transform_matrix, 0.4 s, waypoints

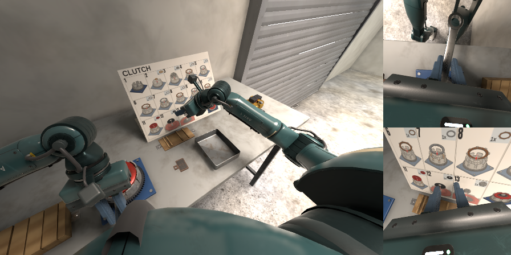R 571 -141 104, 59 48 -64, 64 -77 1, 30. L 249 103 94, -41 -6 -91, -10 100 -2, 19. Base. Head -19 44. Camera 107 -31 464, 68 -23 -70, -33 -94 0
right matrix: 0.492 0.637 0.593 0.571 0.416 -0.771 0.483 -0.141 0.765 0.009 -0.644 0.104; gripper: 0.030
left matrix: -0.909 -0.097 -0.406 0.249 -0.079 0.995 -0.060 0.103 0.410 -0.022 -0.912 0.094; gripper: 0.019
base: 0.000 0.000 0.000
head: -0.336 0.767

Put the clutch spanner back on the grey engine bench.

right matrix: 0.492 0.637 0.593 0.571 0.419 -0.771 0.481 -0.139 0.763 0.012 -0.646 0.105
left matrix: -0.909 -0.086 -0.407 0.250 -0.085 0.996 -0.023 0.120 0.408 0.014 -0.913 0.094; gripper: 0.000
head: -0.335 0.766
